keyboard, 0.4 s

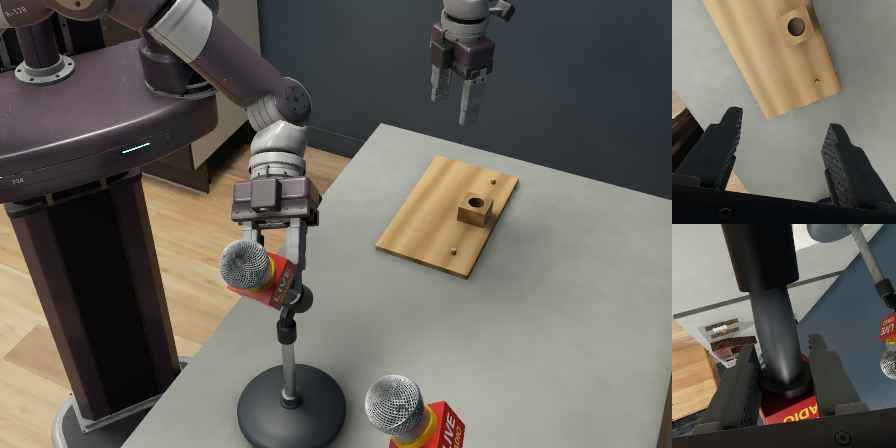R -75 642 634, -1 53 -85, 97 -21 -14, 40. L 184 651 1036, -1 100 1, 48 1 -88, 65. Base. Camera 921, 0 66 75, 100 0 0

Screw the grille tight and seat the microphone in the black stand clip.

R> f3 w2 x10
